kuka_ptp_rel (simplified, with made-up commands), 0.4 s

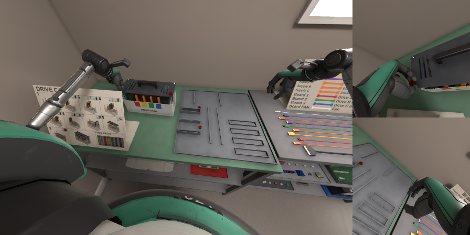R joints 51 38 -28 83 49 -79 3, 609 -274 236, 0 -1 -100, 96 27 0, 28, tips 15 25 124, 24 68 125, 7 68 125, -10 40 66, -21 39 60. L joints 22 56 -8 96 35 -78 37, 517 474 182, -1 2 -100, -87 -49 0, 10, tips 16 -32 124, 24 -54 125, 7 -60 125, -10 -40 66, -21 -39 60. Torso joints 368. Base. Head 17 49. Camera 85 23 572, 61 19 -77, 28 -96 -1

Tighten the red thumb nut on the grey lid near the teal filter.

R: PTP_REL {A1 0.10, A2 -0.10, A3 -0.07, A4 -0.13, A5 -0.06, A6 0.00, A7 0.00}
L: PTP_REL {A1 5.33, A2 1.93, A3 0.16, A4 -15.47, A5 34.97, A6 4.55, A7 -60.68}
L: GRIP(0.0)
L: SET_thumb({thumb_x 0.2, thumb_y -6.0, thumb_z -1.9})
L: SET_index({index_x -0.5, index_y 3.7, index_z -1.1})
L: SET_middle({middle_x -0.3, middle_y 3.0, middle_z -1.3})
L: SET_ring({ring_x 0.1, ring_y -0.1, ring_z -4.0})
L: SET_little({little_x 0.6, little_y 0.0, little_z -3.0})
